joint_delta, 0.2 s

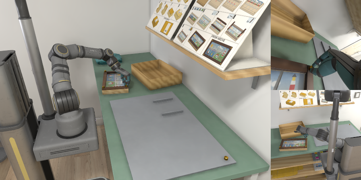R joints -103 49 -67 92 4 61 86, 395 304 61, 4 -3 -100, 77 -64 5, 0, tips 12 30 104, 13 48 105, 6 37 60. Torso joints 437. Base. Camera 183 -889 631, 20 87 -45, 97 -24 -3

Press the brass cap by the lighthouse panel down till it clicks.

R503503504500503499500500t501507498i501493498m500500499 B500500500
